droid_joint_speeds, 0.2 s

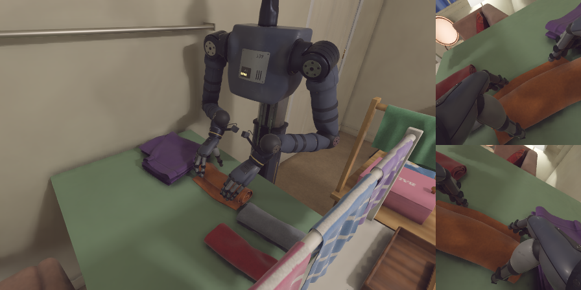R joints -9 17 -49 124 -22 -76 66, 330 -24 843, 2 24 -97, 99 -16 -2, 96, tips 15 -9 124, 21 103 125, 4 102 126, -13 103 122, -28 102 104. L joints -20 16 -16 126 12 -64 18, 353 114 842, -6 -24 -97, -99 16 2, 96, tips 15 9 124, 21 -102 125, 4 -102 126, -13 -103 122, -28 -102 103. Torso joints 788. Base. Camera 909 486 1441, -66 -54 -53, -65 76 3

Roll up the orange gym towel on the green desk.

[0.03, 0.00, 0.05, -0.07, 0.14, 0.01, -0.02, 0.00, 0.000, 0.000, 0.000, 0.000, 0.000, 0.000, 0.000, 0.000, 0.000, 0.000, 0.000, 0.000, 0.000, 0.000, 0.000, 0.07, -0.03, -0.03, -0.11, 0.01, -0.05, 0.00, 0.00, 0.000, 0.000, 0.000, 0.000, -0.005, -0.001, 0.000, 0.000, 0.000, 0.000, 0.000, 0.000, 0.000, 0.000, 0.000, 0.000, 0.000, 0.000, 0.00]
